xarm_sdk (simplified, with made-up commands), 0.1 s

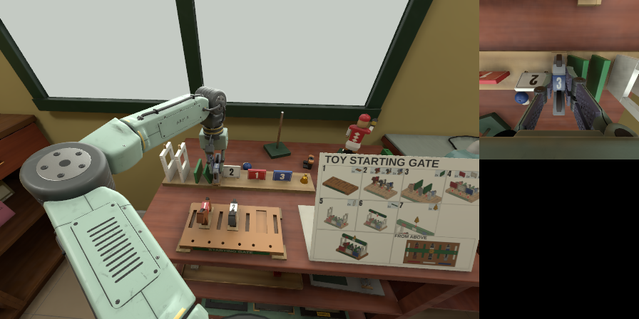R 764 129 74, 0 0 -100, 0 100 0, 19. Base. Camera 242 6 529, 78 6 -62, 8 -100 0
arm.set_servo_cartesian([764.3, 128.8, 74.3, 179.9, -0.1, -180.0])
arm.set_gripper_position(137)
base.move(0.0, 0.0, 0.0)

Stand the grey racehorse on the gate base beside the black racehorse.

arm.set_servo_cartesian([764.3, 128.8, 83.3, 180.0, -0.1, -180.0])
arm.set_gripper_position(3)
base.move(0.2, -0.1, 0.0)
